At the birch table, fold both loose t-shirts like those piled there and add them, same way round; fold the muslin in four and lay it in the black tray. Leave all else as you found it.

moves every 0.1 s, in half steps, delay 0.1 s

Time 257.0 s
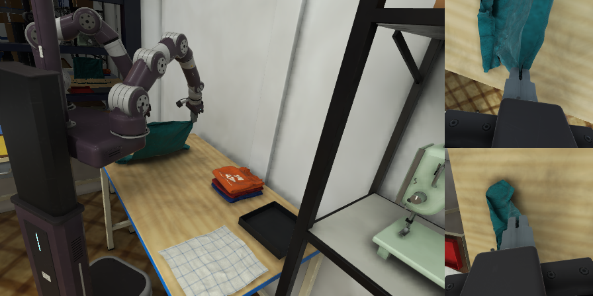C524 R474614594498592540568531434003e456515523 L417614547503595531565522427003e377503515

R490426513514496502500 L490426513512496497500e470454488
R491426514516496503500e497480488 L490426513512496497500e468458487
R489424515516494503500e498490486 L490426513514496498500e467460486
R489424515514494502500e495494482 L490426513515496496500e467464486
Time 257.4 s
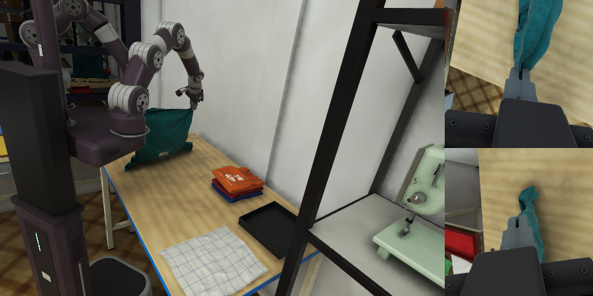C524 R472598597495586550569539439003e453507517 L415598550505591540567527431003e368493512

R488424512515496501500e494496484 L489426515515496496500e464466487
R488424512517496501500 L489426515514496498500e464470487
R487424514516496503500 L486426515514496498500
R488424516514494502500 L488426516512496497500
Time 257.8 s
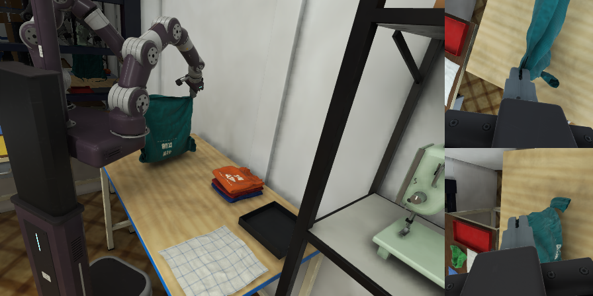C524 R470581601492580560571547447003e450503510 L413581554506586550570532436003e360486509

R488426516514494502500 L488426516512496497500
R489430515514496502500 L489430515512496497500
R490440513513496502500 L490442511512498497500
R491452509510496502500 L491452509510498498500
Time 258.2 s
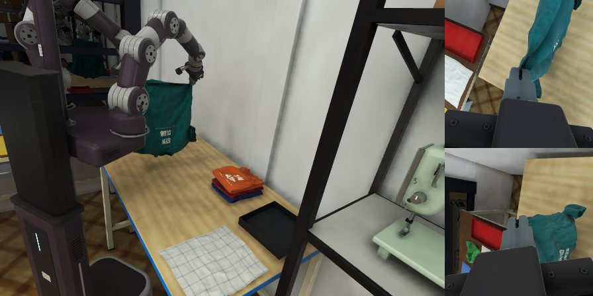C524 R468565604488573567572553455003e449499506 L411566558507581558572536441003e350483506

R493466506508498502500 L493466506507498499500
R496480503 L496480503
R497490501 L498490499503500499500
hold
